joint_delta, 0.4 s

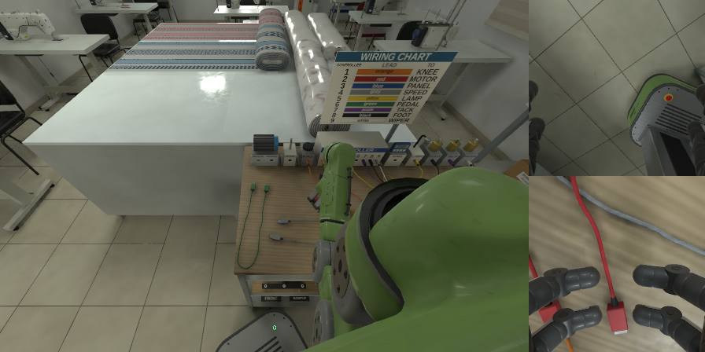R joints 42 -20 68 62 117 148 -8, 354 -456 28, -7 1 -100, 10 100 0, 24, tips 18 -20 130, 18 20 130, -18 20 131, -18 -20 131. L joints 54 -20 60 74 61 -149 119, 299 499 26, 0 0 -100, 38 -93 0, 126, tips 18 74 147, 18 -74 147, -18 -74 147, -18 74 147. Torso joints 719. Base. Head -30 50. Camera 99 -38 712, 56 -32 -76, -50 -87 0

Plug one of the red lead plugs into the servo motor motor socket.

R515480487559543479512499t500500500i500500500m500500500r500500500 L499501500499500500500500 B500500500
